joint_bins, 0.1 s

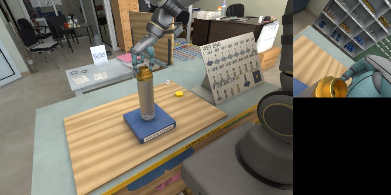R joints 3 8 8 102 38 63 -87, 445 135 1054, 0 -1 -100, 24 97 -1, 20, tips 11 16 104, 13 61 105, 6 37 60. Torso joints 539. Base. Camera -7 364 1273, 74 -38 -56, -50 -86 -7

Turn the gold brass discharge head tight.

126 118 134 138 108 106 179 15 128 129 128 128 126 128 128 128 128 128 128 128 128
